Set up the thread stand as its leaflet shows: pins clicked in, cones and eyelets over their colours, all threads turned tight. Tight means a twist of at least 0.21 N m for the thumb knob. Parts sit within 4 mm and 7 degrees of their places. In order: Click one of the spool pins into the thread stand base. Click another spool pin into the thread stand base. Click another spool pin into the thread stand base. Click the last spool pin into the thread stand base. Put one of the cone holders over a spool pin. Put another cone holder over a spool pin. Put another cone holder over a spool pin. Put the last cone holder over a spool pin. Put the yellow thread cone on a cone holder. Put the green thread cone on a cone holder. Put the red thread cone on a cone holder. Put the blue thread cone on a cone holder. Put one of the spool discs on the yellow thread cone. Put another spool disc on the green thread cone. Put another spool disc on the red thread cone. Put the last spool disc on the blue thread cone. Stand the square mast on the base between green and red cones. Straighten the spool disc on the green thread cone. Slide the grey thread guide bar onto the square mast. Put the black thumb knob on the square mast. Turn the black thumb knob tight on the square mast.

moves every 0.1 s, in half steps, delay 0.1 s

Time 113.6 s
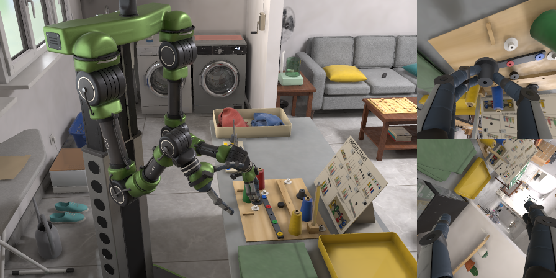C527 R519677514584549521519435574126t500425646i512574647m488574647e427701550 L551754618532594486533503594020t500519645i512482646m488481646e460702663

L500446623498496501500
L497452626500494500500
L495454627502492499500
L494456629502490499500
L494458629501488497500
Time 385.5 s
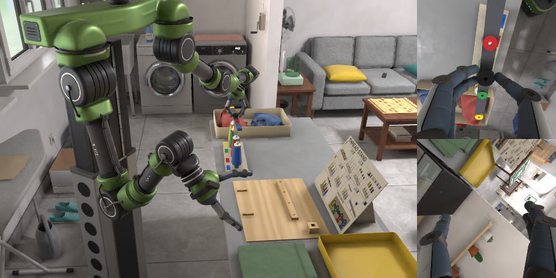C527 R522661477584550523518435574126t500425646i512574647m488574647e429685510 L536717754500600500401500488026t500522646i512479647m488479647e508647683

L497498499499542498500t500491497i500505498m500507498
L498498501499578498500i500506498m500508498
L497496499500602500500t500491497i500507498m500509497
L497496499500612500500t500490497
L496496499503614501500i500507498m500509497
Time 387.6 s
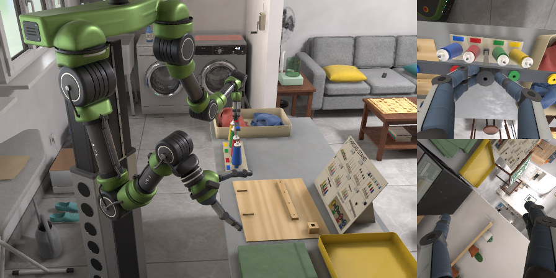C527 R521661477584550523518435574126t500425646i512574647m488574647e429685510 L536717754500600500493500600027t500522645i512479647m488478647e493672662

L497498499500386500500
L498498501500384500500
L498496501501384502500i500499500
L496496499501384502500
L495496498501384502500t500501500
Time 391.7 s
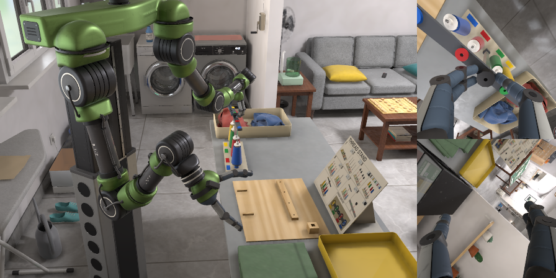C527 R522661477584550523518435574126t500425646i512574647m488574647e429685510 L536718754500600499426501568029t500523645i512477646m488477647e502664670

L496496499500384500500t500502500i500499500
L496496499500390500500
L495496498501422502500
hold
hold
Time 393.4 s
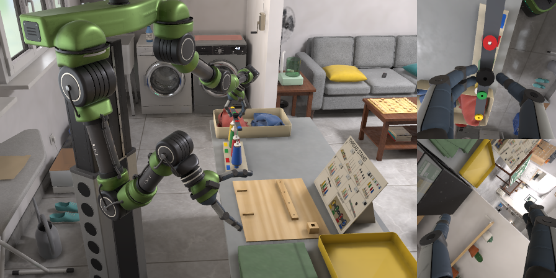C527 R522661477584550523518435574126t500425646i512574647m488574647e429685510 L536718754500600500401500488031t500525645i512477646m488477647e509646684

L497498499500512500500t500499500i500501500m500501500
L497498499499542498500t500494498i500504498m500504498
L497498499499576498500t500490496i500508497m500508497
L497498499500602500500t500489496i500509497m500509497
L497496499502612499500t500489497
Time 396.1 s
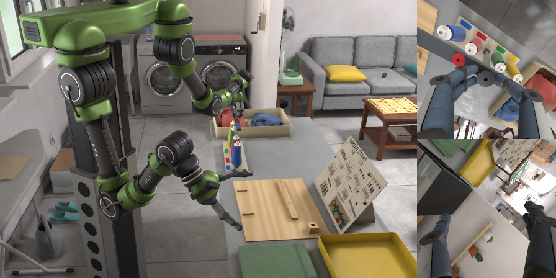C527 R522661477584550523518435574126t500425646i512574647m488574647e429685510 L536718754500600500445501584029t500524645i512477647m488477646e499667667

L496496499500386500500t500501500m500499500
L496496499500384500500t500501500m500499500
L495496498500384500500
L495496498501406502500
L495496498501444502500
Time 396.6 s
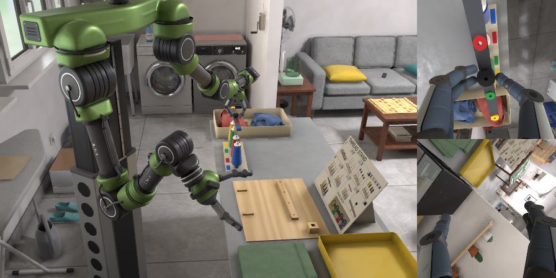C527 R522661477584550523518435574126t500425646i512574647m488574647e429685510 L536718754501600500401501512032t500525645i512476647m488476647e507652679

hold
L497496499499494498500
hold
hold
hold
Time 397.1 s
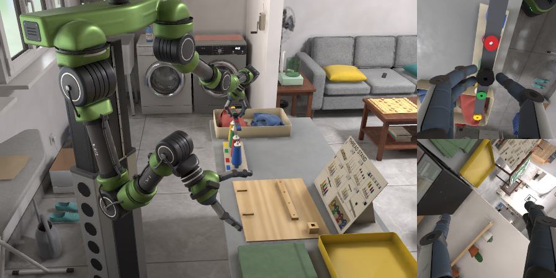C527 R522661477584550523518435574126t500425646i512574647m488574647e429685510 L536718754500600500401500487032t500525645i512476647m488476647e509646683

L497498499500502500500t500496500i500505500m500505500
L497498499500504500500
L497498499t500499500i500501500m500501500
L497498499500512500500t500493498i500506498m500506498
L497498499500548500500t500482493i500514495m500514495
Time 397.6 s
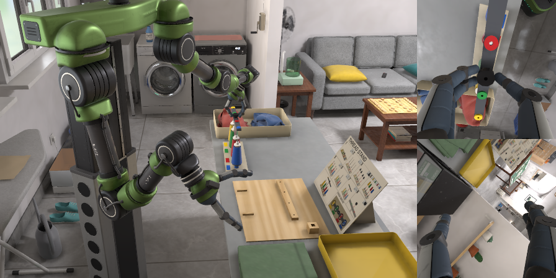C527 R522661477584550523518435574126t500425646i512574647m488574647e429685510 L536718754500600500401500489026t500522645i512479647m488479647e509647683

L497500499500590500500t500473488i500521492m500521492
L496498499500620500500t500475488i500521492
L496498499500630500500m500521492
L496498499502632499500
L497498499502634499500t500477489m500520492
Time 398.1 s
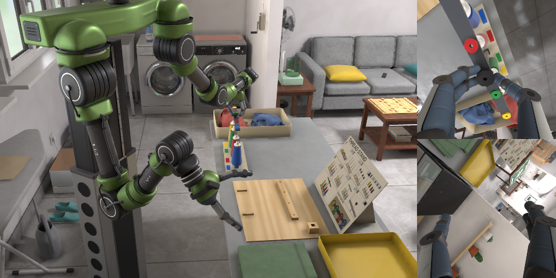C527 R522661477584550523518435574126t500425646i512574647m488574647e429685510 L536718754500600499418501557020t500519644i512481646m488481646e504659673

L496498499502634499500
L498498501503626501500
L498496501503588501500
L497496499502546499500
L497496499502516499500
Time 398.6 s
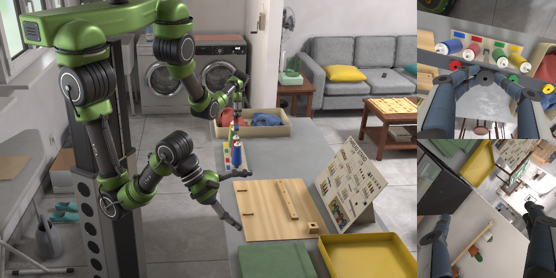C527 R521661477584550523518435574126t500425646i512574647m488574647e429685510 L536718754500600500489500599021t500519644i512481646m488481646e495671663

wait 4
L497496497
hold
hold
L497496497500502500500t500483493i500516494m500515495
L497496497500496500500t500494498i500505499m500505499
L497496497500474500500t500501500i500499500m500499500
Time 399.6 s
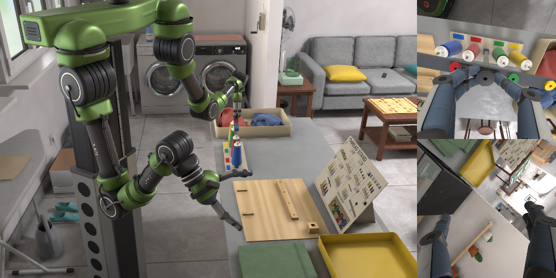C527 R522661477584550523518435574126t500425646i512574647m488574647e429685510 L536718754500600500492500600021t500519644i512481646m488481646e494671662

L496496499500454500500t500501500i500498500m500498500
L496496499500458500500t500502500i500497500m500497500
Lt500503500i500496500m500496500
L496498499500492500500t500506500i500494500m500495500
Lt500504501i500496500
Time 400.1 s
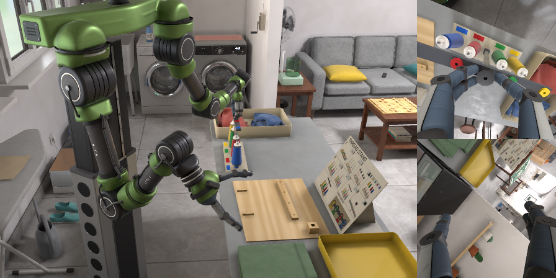C527 R522661477584550523518435574126t500425646i512574647m488574647e429685510 L536718754500600500470500595028t500523644i512477646m488478646e496670664

Lt500503501m500497500
Li500499500
hold
hold
L498500501
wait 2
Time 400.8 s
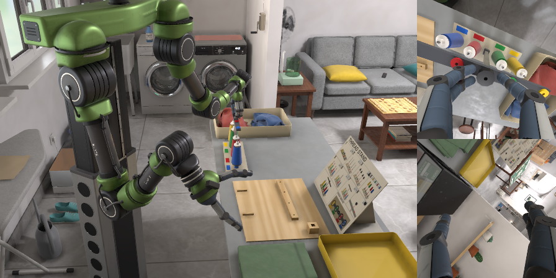C527 R522661477584550523518435574126t500425646i512574647m488574647e429685510 L536718754500600500469500595037t500528645i512473646m488473646e496669664

L497498499
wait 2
L497484499t500509500i500491500m500491500
L494468496t500517500i500483500m500483500
L485444482t500520500i500481500m500481500
L474428462
L458428438i500493500m500493500
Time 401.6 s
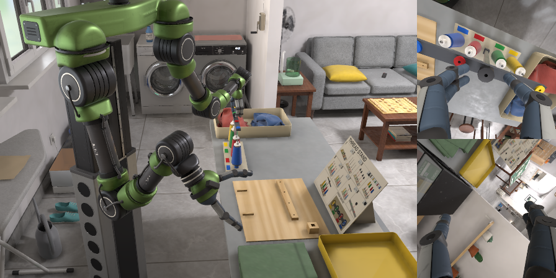C527 R522661477584550523518435574126t500425646i512574647m488574647e429685510 L536713753500600500469500595066t500543646i512459647m488459647e496670664

L446438417t500502500
L437452403
L434460400
L434470400
L438480407
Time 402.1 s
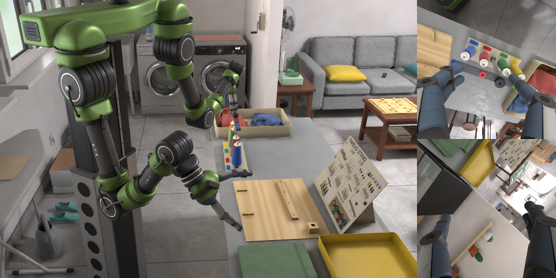C527 R521661477584550523518435574126t500425646i512574647m488574647e429685510 L525701737500600501469500595079t500549646i512452647m488452647e489678652

L452496428
L467510454
L482512479
L491508492
hold
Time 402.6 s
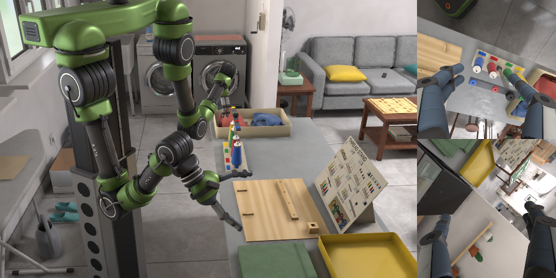C527 R521661477584550523518435574126t500425646i512574647m488574647e429685510 L516699723500600500469500595079t500549646i512452647m488452647e482683640

hold
hold
hold
hold
hold
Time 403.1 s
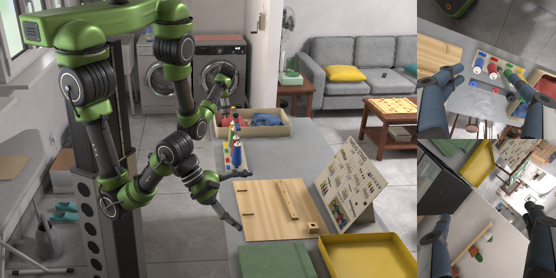C527 R522661477584550523518435574126t500425646i512574647m488574647e429685510 L516700722500600500469500595079t500549646i512452647m488452647e482683640

hold
hold
hold
hold
hold
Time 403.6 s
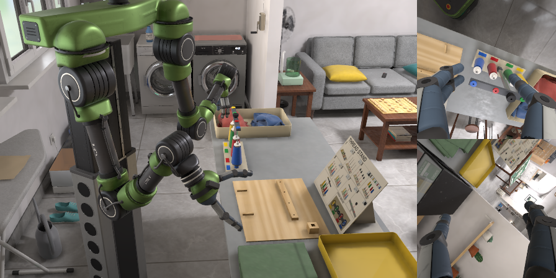C527 R522661477584550523518435574126t500425646i512574647m488574647e429685510 L516700722500600500469500595079t500549646i512452647m488452647e482683640

done
